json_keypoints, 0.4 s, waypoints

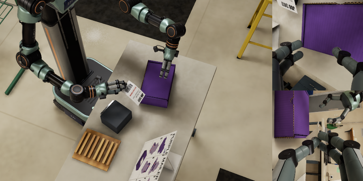R 523 -180 161, 61 77 -17, 14 10 98, 0, tips 0 -4 145, 12 8 146, -12 6 146. L 633 5 169, 6 -45 -89, -43 80 -43, 55, tips 0 37 146, 12 -36 146, -12 -36 147. Base. Camera 1200 -893 1767, -33 39 -86, 80 60 -3
{"right": {"points": [449.0, -272.4, 180.5, 521.2, -180.8, 150.8, 524.1, -178.8, 170.5], "thumb": [0.0, -4.3, 145.2], "index": [11.5, 8.5, 145.9], "middle": [-11.5, 6.5, 146.4]}, "left": {"points": [625.3, 59.4, 275.6, 616.7, 35.3, 152.5, 648.7, -24.7, 185.0], "thumb": [0.0, 36.6, 145.8], "index": [11.5, -36.1, 146.5], "middle": [-11.5, -35.6, 146.6]}, "base": [0.0, 0.0, 0.000]}

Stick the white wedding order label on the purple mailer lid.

{"right": {"points": [507.0, -192.9, 188.3, 560.9, -89.8, 157.2, 563.7, -87.3, 176.8], "thumb": [0.0, 9.1, 138.3], "index": [11.5, -1.7, 141.2], "middle": [-11.5, -3.9, 141.5]}, "left": {"points": [625.0, 59.2, 275.8, 616.4, 35.1, 152.6, 648.5, -24.9, 185.2], "thumb": [0.0, 36.4, 145.8], "index": [11.5, -35.6, 146.2], "middle": [-11.5, -35.9, 146.6]}, "base": [-0.1, 0.1, 0.000]}
